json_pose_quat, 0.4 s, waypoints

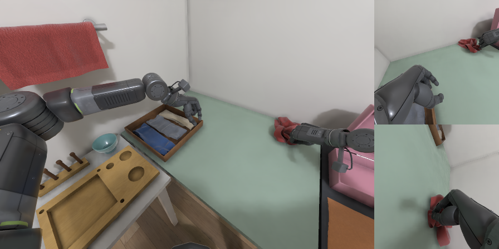R 631 -370 810, 47 -17 -86, 49 87 10, 0, tips 15 42 125, 18 51 126, 6 45 63, -10 43 56, -22 42 51. L 576 69 924, -16 -39 -91, -92 38 0, 13, tips 15 -28 124, 15 -66 125, 7 -44 74, -10 -41 66, -21 -39 60. Base. Head 12 32. Camera 172 17 1261, 73 17 -66, 20 -98 -4
{"right": {"position": [0.631, -0.370, 0.810], "rotation": [0.260, 0.258, 0.931, -0.018], "gripper": 0.000, "thumb": [0.015, 0.042, 0.125], "index": [0.018, 0.051, 0.126], "middle": [0.006, 0.045, 0.063], "ring": [-0.010, 0.043, 0.056], "little": [-0.022, 0.042, 0.051]}, "left": {"position": [0.576, 0.069, 0.924], "rotation": [0.179, 0.543, -0.811, 0.121], "gripper": 0.013, "thumb": [0.015, -0.028, 0.124], "index": [0.015, -0.066, 0.125], "middle": [0.007, -0.044, 0.074], "ring": [-0.010, -0.041, 0.066], "little": [-0.021, -0.039, 0.060]}, "base": [0.000, 0.000, 0.000], "head": [0.202, 0.550]}

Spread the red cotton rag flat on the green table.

{"right": {"position": [0.626, -0.362, 0.858], "rotation": [0.249, 0.258, 0.933, -0.008], "thumb": [0.017, 0.065, 0.116], "index": [0.021, 0.029, 0.115], "ring": [-0.011, 0.043, 0.056], "little": [-0.021, 0.041, 0.052]}, "left": {"index": [0.015, -0.067, 0.125], "little": [-0.021, -0.039, 0.059]}}
